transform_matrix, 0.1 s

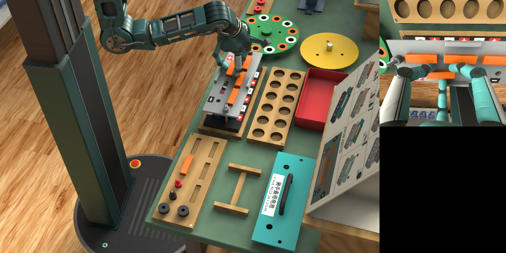R 357 122 100, -5 4 -100, -59 -81 -1, 32, tips 0 -26 153, 21 12 152, -20 11 152. Base. Camera 563 -1014 1114, -21 64 -74, 97 22 -8
matrix: 0.806 -0.590 -0.047 0.357 -0.589 -0.807 0.042 0.122 -0.063 -0.007 -0.998 0.100; gripper: 0.032; thumb: 0.000 -0.026 0.153; index: 0.021 0.012 0.152; middle: -0.020 0.011 0.152
base: 0.000 0.000 0.000

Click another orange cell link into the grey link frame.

matrix: 0.806 -0.590 -0.046 0.357 -0.588 -0.808 0.042 0.121 -0.062 -0.007 -0.998 0.101; gripper: 0.038; thumb: 0.000 -0.027 0.153; index: 0.024 0.014 0.153; middle: -0.024 0.014 0.153
